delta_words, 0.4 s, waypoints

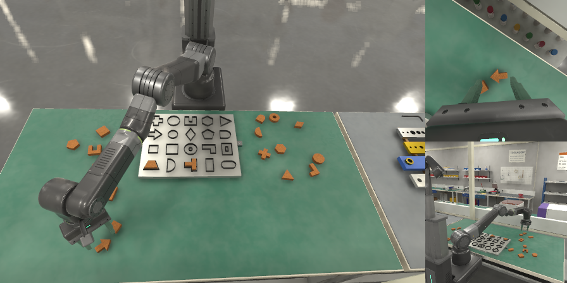R -279 790 209, 13 98 -15, -76 1 -64, 63. Base. Camera 853, 6 80 59, 100 -7 0

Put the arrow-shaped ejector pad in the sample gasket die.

R left 5 down 1 near 6 ccw 1
